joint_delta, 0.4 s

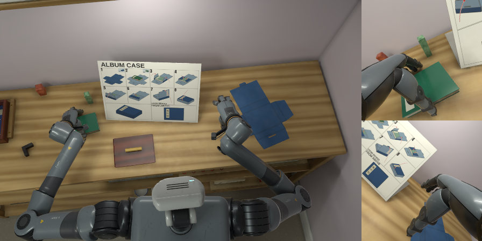R joints 13 48 -23 142 23 -83 43, 499 -163 943, 19 3 -98, 96 20 19, 96, tips 17 -13 122, 29 106 123, 6 107 125, -18 107 121. L joints -13 70 -3 114 47 -49 49, 515 445 806, 4 -18 -98, -95 -31 1, 96, tips 17 13 122, 29 -106 123, 6 -107 125, -18 -107 121. Torso joints 589. Base. Camera -44 1 2209, 38 0 -93, 0 -100 0

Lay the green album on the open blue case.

R501500499499500500500500t500500500i500500500m500500500r500500500 L505491488492489507500500t500500500i500500500m500500500r500500500
